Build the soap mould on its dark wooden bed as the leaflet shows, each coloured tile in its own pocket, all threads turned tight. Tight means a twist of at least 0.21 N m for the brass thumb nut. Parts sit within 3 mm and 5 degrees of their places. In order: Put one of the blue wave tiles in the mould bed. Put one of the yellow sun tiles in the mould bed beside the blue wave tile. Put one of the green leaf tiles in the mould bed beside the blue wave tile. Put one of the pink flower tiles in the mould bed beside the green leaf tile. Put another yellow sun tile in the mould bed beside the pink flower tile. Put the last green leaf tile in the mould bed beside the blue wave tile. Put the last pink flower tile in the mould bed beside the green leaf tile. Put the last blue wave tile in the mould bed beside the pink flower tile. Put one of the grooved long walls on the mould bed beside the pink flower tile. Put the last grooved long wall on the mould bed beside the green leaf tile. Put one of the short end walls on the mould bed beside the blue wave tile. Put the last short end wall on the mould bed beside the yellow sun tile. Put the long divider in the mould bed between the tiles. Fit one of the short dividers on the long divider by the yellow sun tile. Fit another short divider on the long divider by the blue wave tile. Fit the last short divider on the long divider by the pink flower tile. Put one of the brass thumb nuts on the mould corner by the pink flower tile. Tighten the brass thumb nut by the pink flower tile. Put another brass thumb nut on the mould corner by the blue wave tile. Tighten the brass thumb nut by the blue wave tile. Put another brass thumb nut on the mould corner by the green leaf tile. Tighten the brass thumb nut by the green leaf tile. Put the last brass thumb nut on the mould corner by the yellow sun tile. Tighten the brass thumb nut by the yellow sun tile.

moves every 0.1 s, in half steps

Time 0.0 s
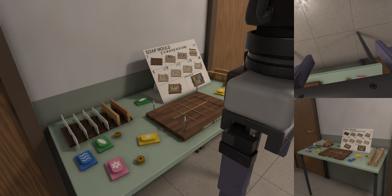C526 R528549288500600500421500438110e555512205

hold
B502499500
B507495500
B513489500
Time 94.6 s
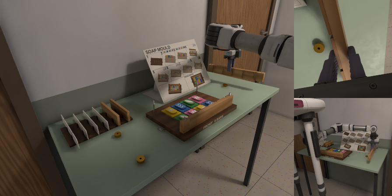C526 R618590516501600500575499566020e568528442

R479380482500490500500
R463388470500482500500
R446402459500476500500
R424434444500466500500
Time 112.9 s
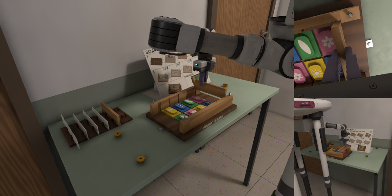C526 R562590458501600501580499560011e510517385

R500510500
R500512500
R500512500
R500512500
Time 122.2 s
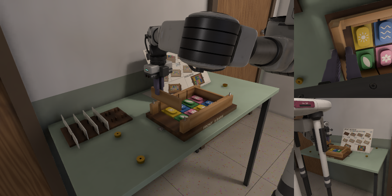C526 R507582421500600501580500560011e524515333

R550522491
R526520497
R509514500
hold
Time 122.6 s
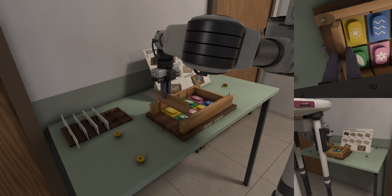C526 R512585420500600501580499560011e525516331

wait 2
R500502500
R497506499
R497510499
R500512500
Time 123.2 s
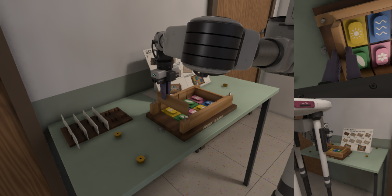C526 R512587420500600501580499560011e525517331

R500512500
R500512500
R500512500
R500512500
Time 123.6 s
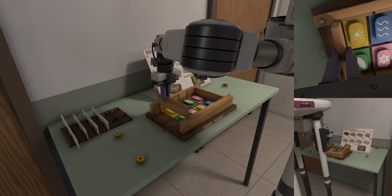C526 R512589420500600501580499560011e525518331

R500512500
R500512500
R500512500
R500510500
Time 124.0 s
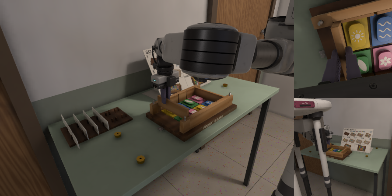C526 R512592420500600501580499560011e524520331

R500510500
R500512500
R500512500
R500512500
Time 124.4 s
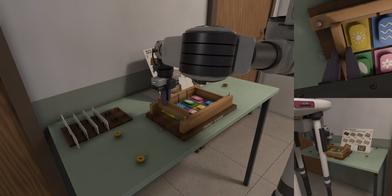C526 R512594420501600501580499560011e524521332

R500512500
R500512500
R500512500
R500512500
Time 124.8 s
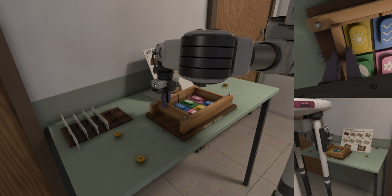C526 R512597420501600501580499560011e523522332

R500510500
R500510500
R500512500
R500512500
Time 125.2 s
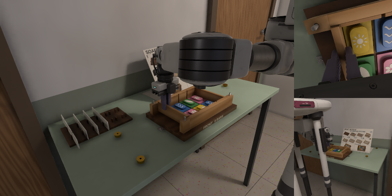C526 R512599420500600501580499560011e523523332

R500510500
R500506500
R500500500
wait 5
R500500500500500500513
hold
hold
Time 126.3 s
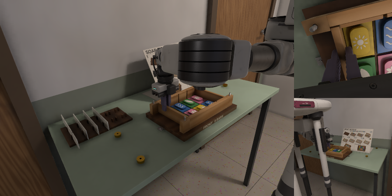C526 R512600420501600501580499560011e523524332

hold
hold
hold
hold
hold
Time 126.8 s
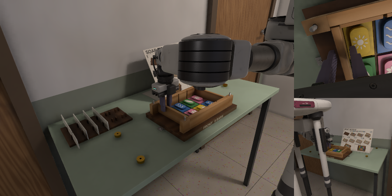C526 R512600420501600501580499560024e523524332

R500484500
R495468498500496500500
R478456494501480502500
R457456487503460501496
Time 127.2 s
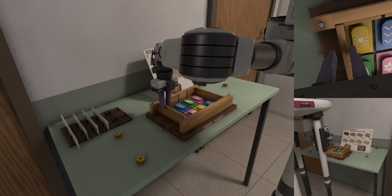C526 R510595420500600501576499565024e524521331

R438468482504442500500
R424484478505430502500
R417496477505424502500
R416500475505422502500
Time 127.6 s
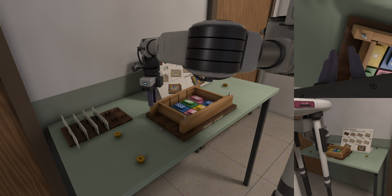C526 R495591416498600504538497593020e526518329

R417500477507422501500
R417500477509424500500
R419500476508424498500
R419500476508424498500
